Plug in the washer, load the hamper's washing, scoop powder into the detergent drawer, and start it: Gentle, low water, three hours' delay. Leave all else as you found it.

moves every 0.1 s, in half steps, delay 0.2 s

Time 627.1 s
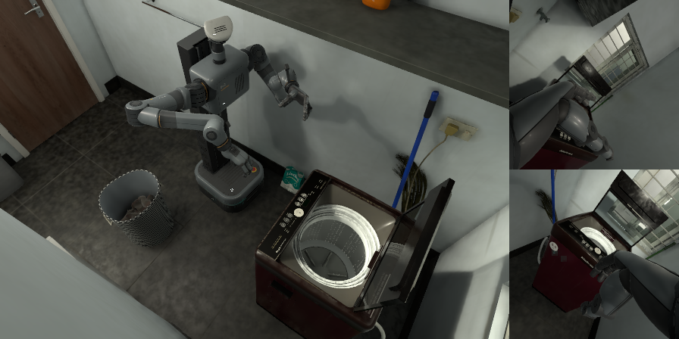C556 R480785450501600499586499450053t517512623i527581624m506581624r484581621e374742491 L537739494456500410410501544093t517508623i529399625m506398625r483399621e539818594

B502500484
B503500474
R494498502 B504500466
L496498498 B505500459
R498500498500502500500 B505500453
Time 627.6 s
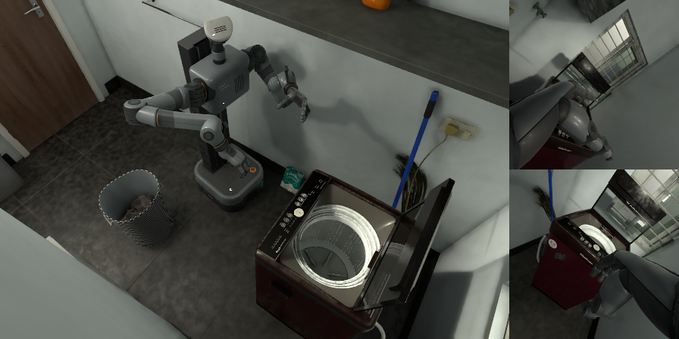C556 R475785448500600499584499445053t517512623i527581624m506581624r484581621e368742495 L533739488451500413413501549093t517508623i529399625m506398625r483399621e540818587

B506500446
B507499440
B508499435
L498500500 B508499430
B509499426
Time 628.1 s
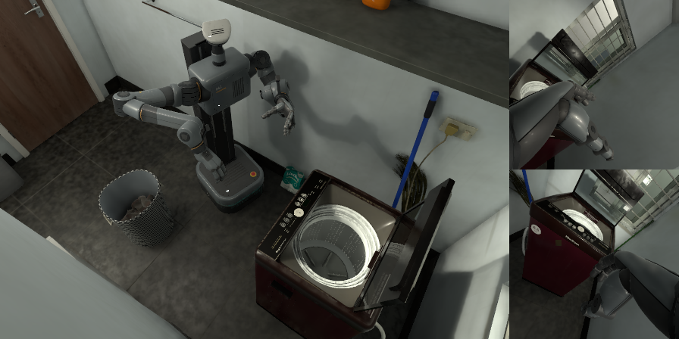C556 R448785442500600499571499430053t517512623i527581624m506581624r484581621e352742510 L513739470435500424424501565093t517508623i529399625m506398625r483399621e539818565

R498500500 L498500500 B509499421
B509499418
B510499417
B510499416
B510499416
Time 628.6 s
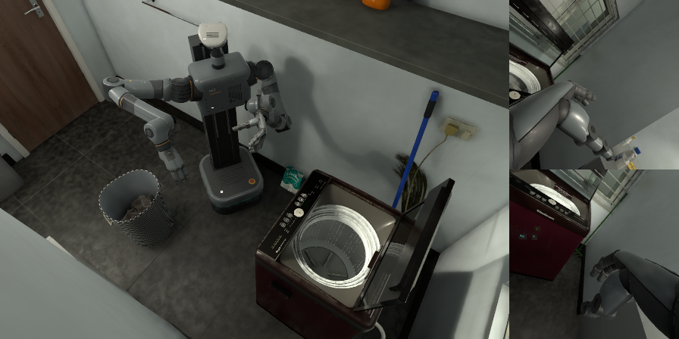C556 R407785444500600499548499412053t517512623i527581624m506581624r484581621e335742537 L479739452416500446446500584093t517508623i529399625m506398625r483399621e530818535

B510499416
B510499417
B509499419
B509499422
B508499426
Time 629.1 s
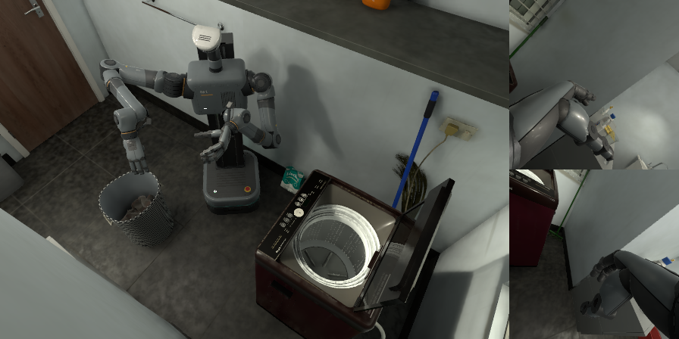C556 R367785458500600499519499402053t517512623i527581624m506581624r484581621e326742569 L437739444403500474474500597093t517508623i529399625m506398625r483399621e511818507

B508499430
R502500500 B508499435
L502500500 B507499441
B506499448
B505499454
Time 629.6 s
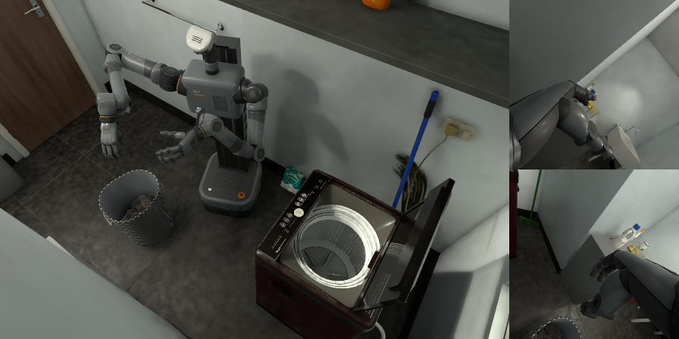C556 R337785480500600499492499400053t517512623i527581624m506581624r484581621e327742597 L401739448400500501501501600093t517508623i529399625m506398625r483399621e490818490

R502498500 B504499461
B503499468
R502498498 L504500500 B503499476
R502500498 B502499484
R504500498 L504500498 B501499493
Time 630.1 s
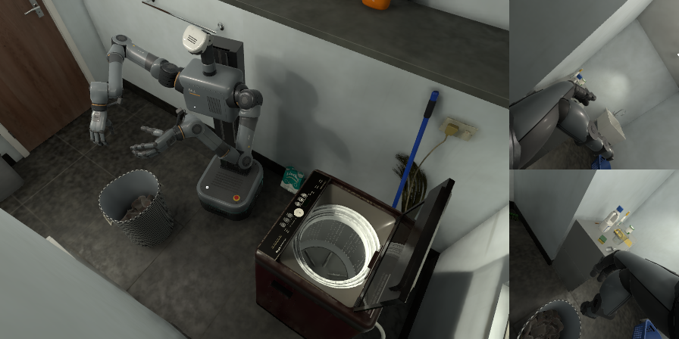C556 R323785496500600499477499403053t517512623i527581624m506581624r484581621e330742611 L381739455401500516516501599093t517508623i529399625m506398625r483399621e477818483

B505499501
R502498500500498500500 B517499507
B531500515
B545500524
R496506486 B554501531
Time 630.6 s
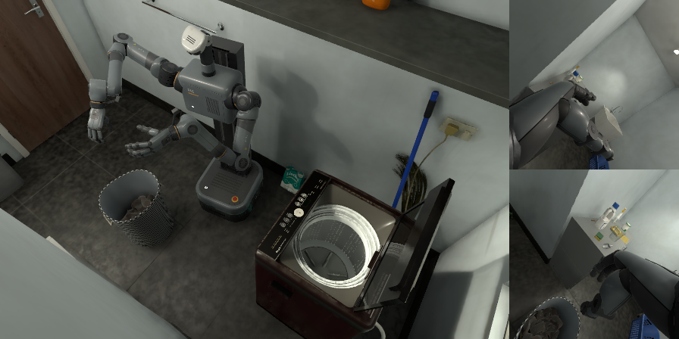C556 R320784495499600499476498403053t517512623i527581624m506581624r484581621e328742606 L378738453402500518518501598093t517508623i529399625m506398625r483399621e474818477

R500504488 L500504488 B559502532
B559502533
B555502528
B546502523
B534502518
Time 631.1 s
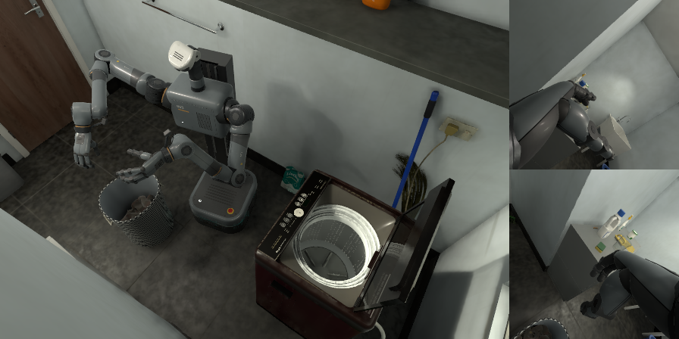C556 R316785454500600499485499401053t517512623i527581624m506581624r484581621e313742566 L377739418400500509509500600093t517508623i529399625m506398625r483399621e471818452

R500496508 B520501511
hold
L502494512
hold
R500500502
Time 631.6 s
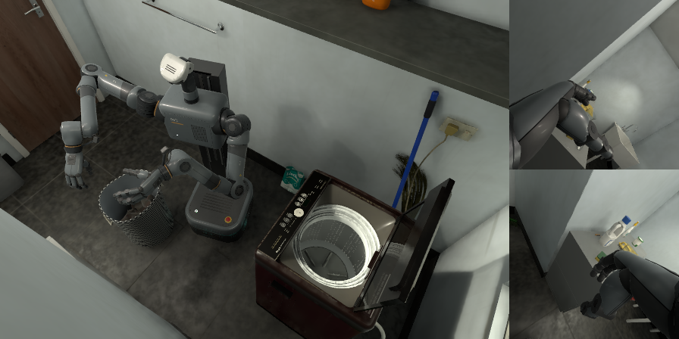C556 R316785437500600500490500401053t517512623i527581624m506581624r484581621e309742552 L379740403400500504504500600093t517508623i529399625m506398625r483399621e471818444

hold
hold
hold
hold
hold
